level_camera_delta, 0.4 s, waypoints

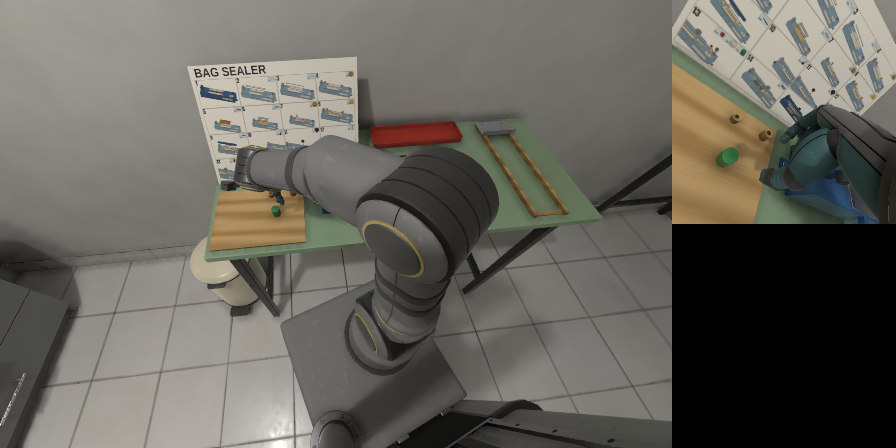R -128 504 420, 1 100 0, 15 0 99, 25, tips 12 13 104, 12 66 105, 5 37 62. Base. Head -25 57. Camera 1374, 0 84 54, 100 0 0

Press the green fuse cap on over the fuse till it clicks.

R467537495500500501500t500500500i500500500m500500500 B500500500 E502500
